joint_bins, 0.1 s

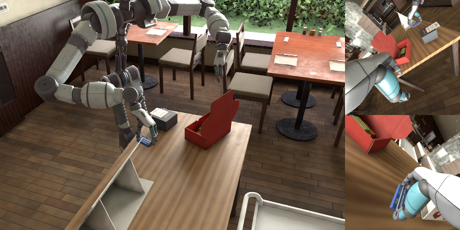R joints 26 59 -38 120 19 -68 42, 573 -342 74, 5 -24 -97, 99 10 3, 85, tips 21 3 154, 30 109 155, 6 109 155. L joints 68 79 -72 118 87 -44 -28, 553 327 203, 12 7 -99, -49 87 0, 37, tips 21 -18 153, 22 -97 155, 9 -55 93. Torso joints 553. Base. Camera 1636 -1202 1111, -59 59 -54, 71 70 -1

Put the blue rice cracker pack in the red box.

135 128 126 129 137 131 114 151 128 128 128 128 128 128 128 128 128 128 128 128 128 128 128 128 80 128 128 128 128 128 128 128 128 128 128 128 128 128
